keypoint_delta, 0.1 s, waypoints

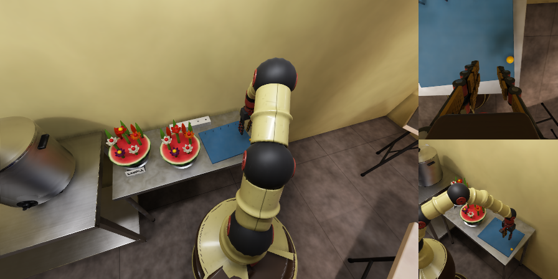R 224 840 698, -1 100 0, 95 1 30, 34. Camera 983, 0 80 59, 100 0 0

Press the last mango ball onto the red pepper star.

R552551509501500500501499500
